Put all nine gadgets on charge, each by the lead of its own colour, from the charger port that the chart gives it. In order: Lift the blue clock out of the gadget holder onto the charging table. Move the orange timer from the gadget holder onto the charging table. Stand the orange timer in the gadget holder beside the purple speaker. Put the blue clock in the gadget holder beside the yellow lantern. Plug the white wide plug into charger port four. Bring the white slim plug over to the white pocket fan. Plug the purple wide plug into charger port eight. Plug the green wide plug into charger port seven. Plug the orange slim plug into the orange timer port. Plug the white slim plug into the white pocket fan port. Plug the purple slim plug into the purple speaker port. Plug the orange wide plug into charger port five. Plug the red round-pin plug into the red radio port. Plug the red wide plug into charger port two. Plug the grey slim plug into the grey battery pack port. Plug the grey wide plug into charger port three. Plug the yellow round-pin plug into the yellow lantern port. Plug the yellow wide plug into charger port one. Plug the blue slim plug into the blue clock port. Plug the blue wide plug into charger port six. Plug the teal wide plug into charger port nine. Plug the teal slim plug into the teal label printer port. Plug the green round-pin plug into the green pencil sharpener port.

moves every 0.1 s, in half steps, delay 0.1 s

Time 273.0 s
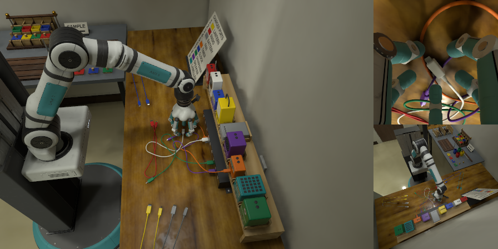C552 R499720422499599486496486401047t500469646i530490647m518525647r481526646l470490647e417604403

R500498498t500504500i495502500m497495500r503496500l505502500
Rt500504500i495502500m497495500r503496500l505502500
Rt500504500i495502500m496495500r503496500l505502500
Rt500504500i495501500m496495500r503496500l505502500
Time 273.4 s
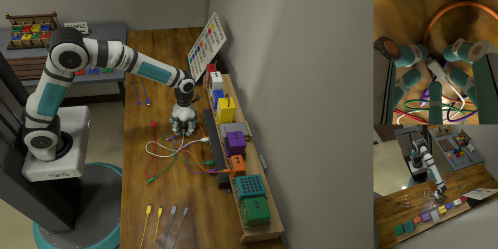C552 R499720422499599486496486401037t500473646i525492647m515520647r484522647l475492647e417604403

Rt500504501i495501500m496495500r503496500l505502500
Rt500504500i495502500m496495499r503496500l506502500
Rt500505500i495502500m496495500r503496500l506502500
Rt500506500i495502500m499499500r501500500l506502500
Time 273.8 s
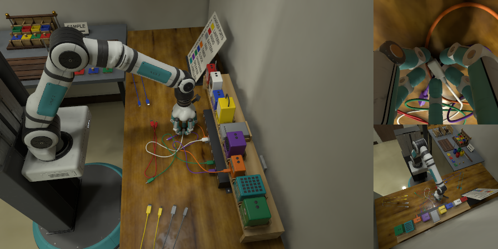C552 R499720422499599486496486401025t500478647i519494647m511514647r487517647l482494647e417604403

Rt500505500i494502500r500501500l506502500
Rt500506499i494502499l506502499
Rt500507499i494502499m500501499l506502499
Ri498500499l506502499
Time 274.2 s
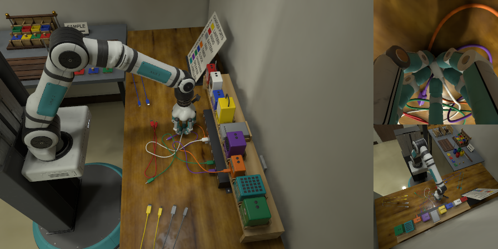C552 R499720422499599486496486401024t500482647i514496647m511515647r487519647l487496647e417604403

Rt500503499m499498499r501498499l502500499
Rt500504498i495501498m496495498r503494498l505501497
hold
hold
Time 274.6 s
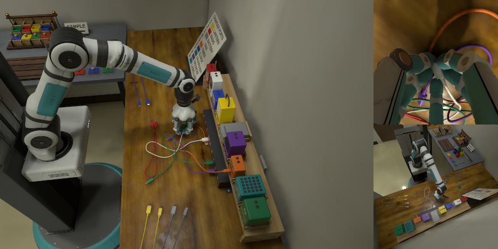C552 R499720422499599486496486401022t500484647i513497647m510514647r487519647l488497647e417604403

hold
hold
hold
hold
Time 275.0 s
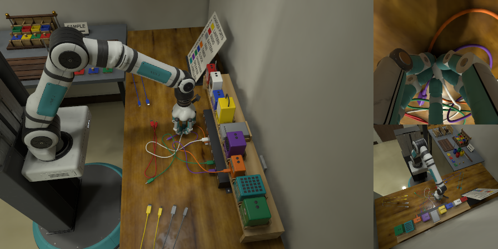C552 R499720422499599486496486401021t500484647i513497647m510513647r486519648l488497647e417604403

hold
hold
hold
hold
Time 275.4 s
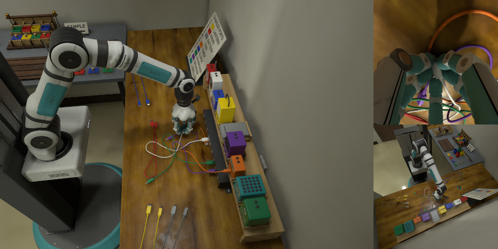C552 R499720422499599486496486401021t500484647i513497647m510513647r487519648l488497647e417604403

hold
hold
hold
hold
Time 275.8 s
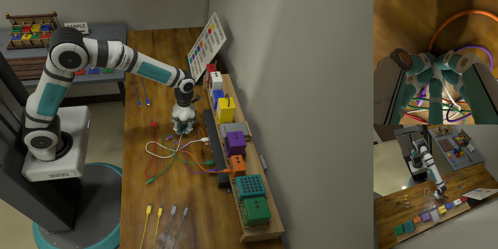C552 R499720422499599486496486401021t500484647i513497647m510513647r487519648l488497647e417604403

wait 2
R498496498t500506496i491502495m495494496r506491495l509502495
R498490498t500508496i489502494m494492495r507490494l511503494
R498484498
R500482498t500503499i492502496m495495497r506493496l508502496
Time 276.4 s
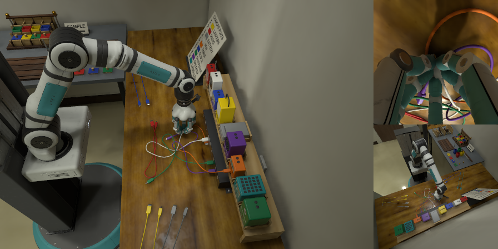C552 R499718422499599486496486401014t500488645i511497646m508510645r488516646l491498646e416603402

R500478498t500503498i492503495r506494496
R498472498m495496497l508501496
R498474498
R498480500
